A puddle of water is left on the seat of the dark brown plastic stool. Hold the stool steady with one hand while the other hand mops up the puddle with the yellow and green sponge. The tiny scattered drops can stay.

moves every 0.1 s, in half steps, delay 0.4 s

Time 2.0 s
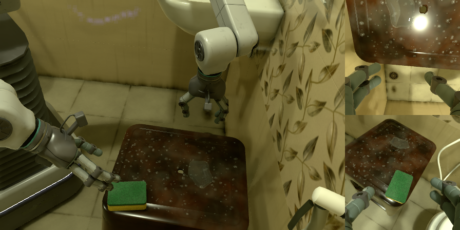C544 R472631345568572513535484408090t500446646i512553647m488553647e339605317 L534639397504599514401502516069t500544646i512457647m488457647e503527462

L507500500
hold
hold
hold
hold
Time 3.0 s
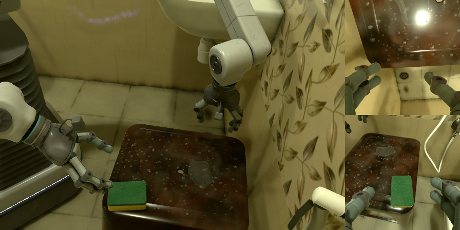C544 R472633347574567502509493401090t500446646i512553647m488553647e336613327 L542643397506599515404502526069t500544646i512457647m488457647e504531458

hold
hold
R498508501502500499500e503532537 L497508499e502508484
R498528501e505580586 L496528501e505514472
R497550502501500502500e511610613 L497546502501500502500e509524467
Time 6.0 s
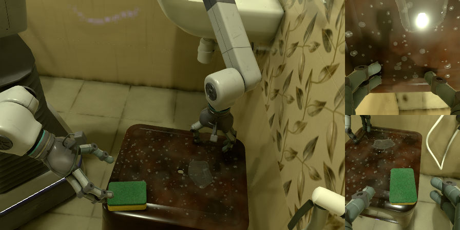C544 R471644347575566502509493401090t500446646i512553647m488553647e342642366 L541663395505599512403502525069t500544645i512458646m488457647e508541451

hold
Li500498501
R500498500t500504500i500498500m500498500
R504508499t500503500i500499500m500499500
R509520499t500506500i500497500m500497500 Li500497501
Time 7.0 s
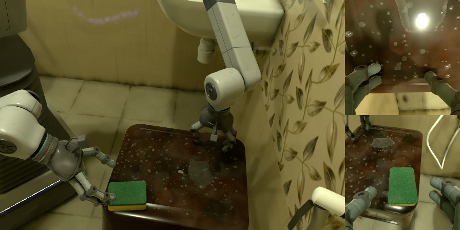C544 R474648347575566502509493401083t500450646i512550647m488550647e343642366 L541663395505599512403502525069t500544645i512458646m488457647e508541452

R504522499t500501500i500499500m500499500
R502510499t500501500i500499500m500499500 Li500496502
Rt500505500i500497500m500497500 Lt500499501
Rt500499500i500500499m500500499
Rt500502500i500497500m500497500 Li500496501
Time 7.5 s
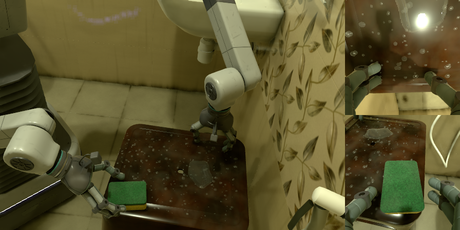C544 R478660346575566502509493401081t500450646i512548647m488548647e343642367 L541663395505599512403502525069t500544645i512458646m488457647e508541452

Rt500499499 Lt500499500
Rt500506499i500493500m500493500 Li500495500
Rt500510500i500488500m500488500
Rt500511500i500489500m500489500
Rt500505500i500495500m500495500
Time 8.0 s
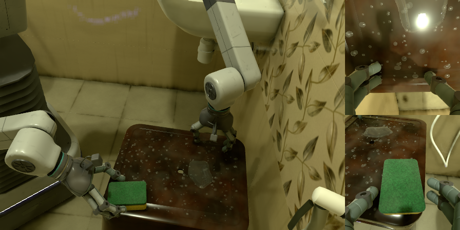C544 R478660346575566502509493401077t500452646i512546646m488546646e343642367 L541663395505599511403502525069t500544646i512458647m488457647e508541452

Rt500505500i500496500m500496500
R498498501t500505500
Rt500501500i500499500m500499500
Rt500504499i500497499m500496499
Rt500507499i500494499m500494499
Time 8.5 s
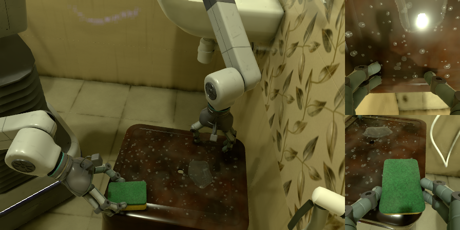C544 R478660346575566502509493401058t500461646i512536647m488537647e343642367 L541663395505599511403502525069t500544646i512457647m488457647e508541452

Rt500510498i500492499m500492499 Lt500500499
R500496500m500492499
R500488500t500509498i500494499m500492499
R498476501t500506500i500496500m500494500
R497468499t500504500m500496500 Lt500500501i500495501
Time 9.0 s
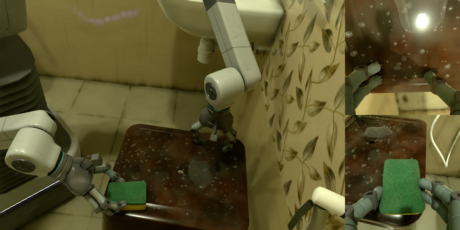C544 R478660346575566502509493401051t500465645i512532646m488534646e343642367 L541663395505599511403502525069t500544645i512457647m488457647e508541452

R499470498t500502500i500498500
R500480500
Rt500502500i500499500m500497500
Rt500502500m500498500
Rt500502500
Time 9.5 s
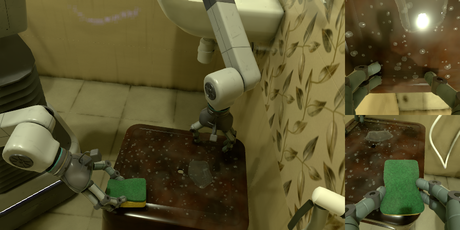C544 R478655346575566502509493401046t500468645i512529646m488531647e344642367 L541663395505599511403503525069t500544645i512457647m488457647e508541452

R500496500t500502500i500499500
R512496504500498500500e512496489
R528498510t500502500e525492488
R552500520500496500500
R574500527499494498500i500499500
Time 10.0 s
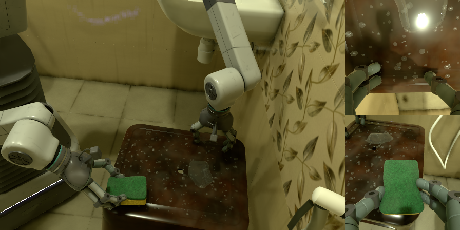C544 R478654346575566502509493401048t500466646i512530647m488532647e345642367 L541663395505599511403502525069t500544645i512457647m488457647e508541452

R587498533499492498500m500498500e578472484
R593498534500492500500e581464462
R593498534500494500500i500499500e582456447
R596498534500494500500e584446439
R591500535500492500500e586436442
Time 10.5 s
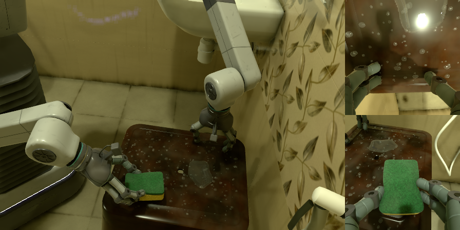C544 R494655352575566505513493401049t500465646i512530647m488532647e358637364 L541663395505599511403502525069t500544645i512457647m488457647e508541452

R587502533500492500500e587426453
R573508526e573432472
R553516517502496499500e557444491
R526524514e531470503
R505524514e511490509
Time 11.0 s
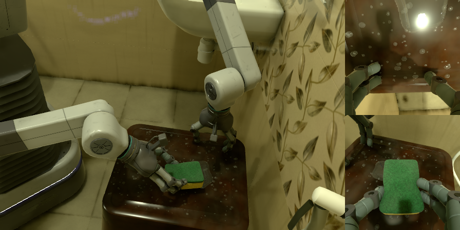C544 R518655361574567509519492402050t500465646i512530647m488533647e379623351 L541663395505599511403502525070t500544645i512457647m488457647e508541452

R493518522e501502512
R492506527e501502504
R491502533e502498499
R494500533e504496502
R497498536500500500500e506496513
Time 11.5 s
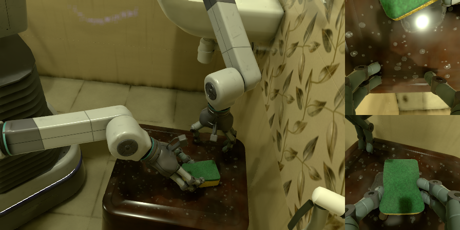C544 R525661365574566511521493402050t500465646i512531647m488533647e386616351 L541663395505599511403502525070t500544646i512457647m488457647e508541452

R502500535e511496519
R508500526e517488518
R513498515e522478512
R517498500e526470502
R519498485e526470499
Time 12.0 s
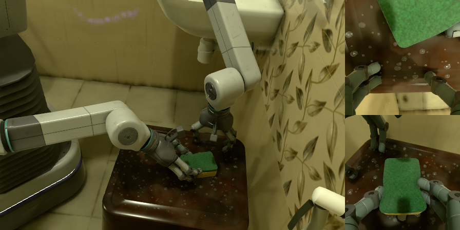C544 R525661374574566511521493402050t500465646i512531647m488533647e387617352 L541663395505599511403502525070t500544646i512457647m488457647e508541452

R517498474e522476500
R513498469e517480500
R509500467e512484497
R507498464
R503498464
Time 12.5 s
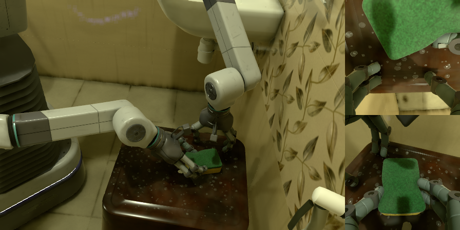C544 R529661373574566511521493402050t500465646i512531647m488533647e391611353 L541663395505599511403502525070t500544646i512457647m488457647e508541452

R500498464 Li500496500
R495498467
R488498472 Lt500501500
R481498486
R477500498
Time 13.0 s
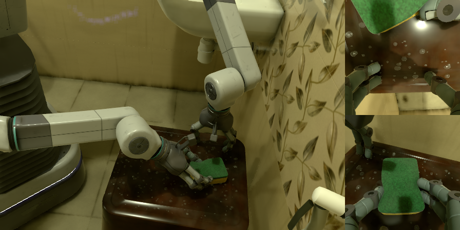C544 R531661364574566511521493402050t500464646i512531647m488533647e393609350 L541663395505599511403502525070t500544646i512457647m488457647e508541452

R478498515
R478498525
R482494531
R486490529 Li500497501
R485476520e494502492
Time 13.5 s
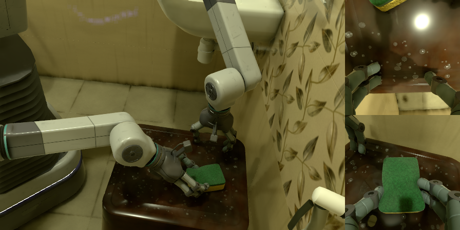C544 R527661361574566511521493402050t500465646i512531647m488533647e388612346 L541663395505599512403502525070t500544645i512457646m488457647e508541452

R480466506
R461466488500502500500 Lt500500501
R437480475500504500500
R420488464500506500500
R413494460500506500500 Li500497501
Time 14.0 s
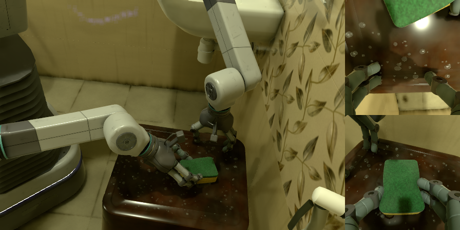C544 R523657366574566511521493402050t500465646i512531647m488533647e385615344 L541663395505599511403502525070t500544645i512457646m488457647e508541452

R410496459500506500500
R409496458500508500500
R410496459500508500500
R413498460500506500500e418518468
R419502463500506500500e426512468
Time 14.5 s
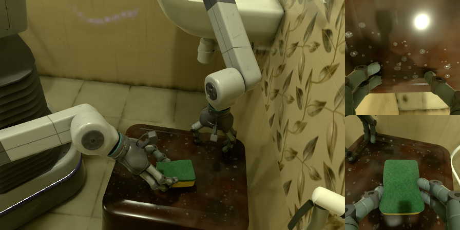C544 R503654358575566507516492402050t500465646i512531647m488533647e366625334 L541663395505599511403502525070t500544646i512457647m488457647e508541452

R428508469e433508475 Lt500501500
R452518479500502500500
R478526488500502500500
R491524497
R497518499
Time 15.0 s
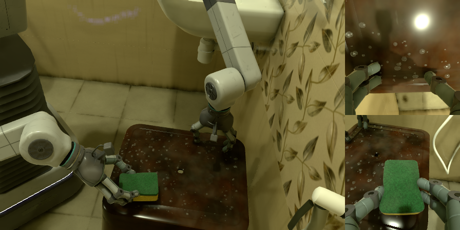C544 R481655348575566503510492401050t500465646i512531647m488533647e345631327 L541663395505599511403502525070t500544646i512457647m488457647e508541452

R500508500 Li500497501
R500502500 Lt500500499
hold
hold
hold
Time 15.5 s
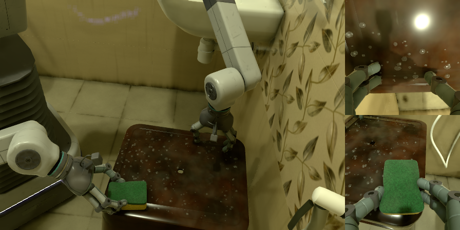C544 R478660346575566502509492401050t500465646i512531647m488533647e341632328 L541663395505599511403502525070t500544646i512457647m488457647e508541452

hold
Rt500500499i500502500m500500499 Lt500500501
Rt500494500i500509500m500507500
Rt500489500i500514500m500512500 Li500497500
Rt500490500i500513500m500511500
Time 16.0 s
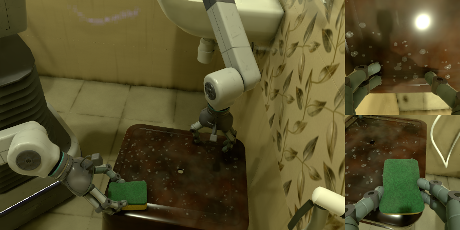C544 R478660346575566502509492401050t500465646i512531647m488533647e341632328 L541663395506599511403503525070t500544645i512457647m488457647e508541452

Ri500508499
hold
hold
Rt500498500i500503500m500503500 Lt500502501i500495501m500497500
R496490501t500495500i500505501m500505500 L498498504t500509500i500489500m500492500
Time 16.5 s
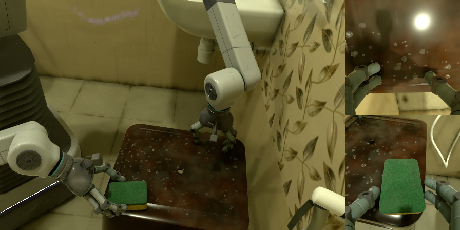C544 R478660346575566502509492401075t500453646i512545647m488545647e341632328 L541663395505599511403502525070t500544645i512457646m488457647e508541452

R494482499i500504500 L497486502t500513500i500485500m500490500
R490464499 L498464501t500513499i500485499
R486448500e500488483 L497440499t500504500i500495500
R478434500e499486477 L494424499t500499500i500502500
R473428499e496486476 L495416496i500505500
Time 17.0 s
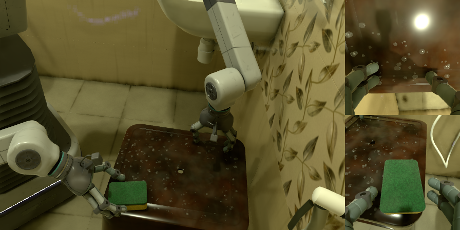C544 R478659346575566502509493401084t500449646i512550647m488550647e341632328 L541663395505599512403502525084t500551646i512448647m488451647e508541452

R470430498e494488480 L495416496
R468430500e495488482 L496416498
R474446501e497490485 L497436499
R483462500 L496456498
R491480501 L497476499
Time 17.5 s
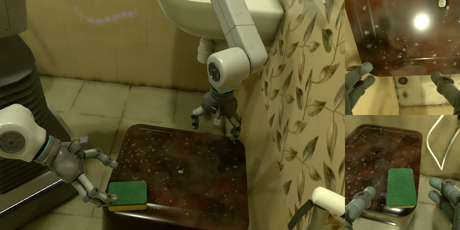C544 R472643346575566502509492401086t500448646i512551646m488551647e339629322 L541644394505599512403502525091t500555646i512446646m488447647e505532459

hold
R498498501
hold
hold
hold
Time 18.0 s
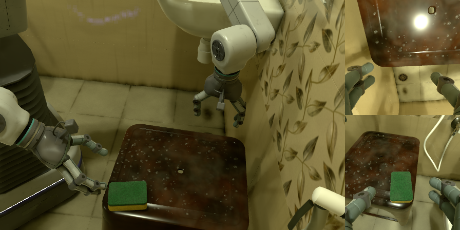C544 R469634346575566502509492401086t500448646i512551646m488551647e338628320 L541634394505599512403502525090t500555646i512446646m488447647e503528462

hold
hold
hold
hold
hold
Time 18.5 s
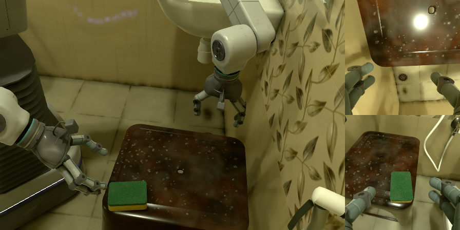C544 R469635346575566502509492401086t500448646i512551646m488551647e338628320 L541634394505599512403502525090t500555646i512446646m488447647e503528462

hold
hold
hold
L497496499
hold
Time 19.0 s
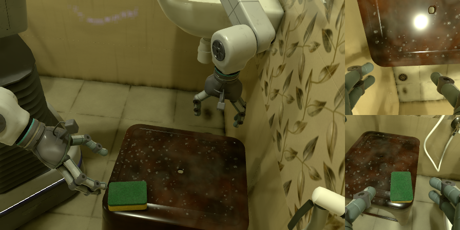C544 R469635346575566502509492401086t500448646i512551646m488551647e338628320 L541634394505599512403502525090t500555646i512446646m488447647e503528462

hold
hold
hold
hold
hold
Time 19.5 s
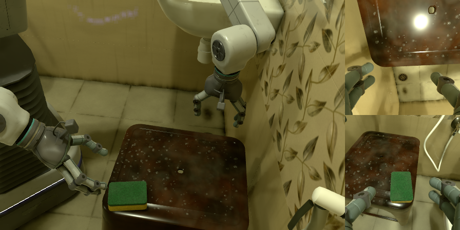C544 R469635346575566502509492401086t500448646i512551646m488551647e338628320 L541634394505599512403502525090t500555646i512446646m488447647e503528462

done
